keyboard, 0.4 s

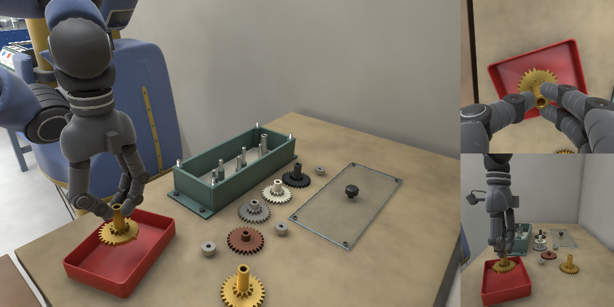R -200 346 437, -1 100 0, 67 1 75, 4, tips 0 -13 176, 15 12 178, -15 14 178. Base. Camera 1283, 0 48 88, 100 0 0

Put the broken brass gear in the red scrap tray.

> a1 f37 x4
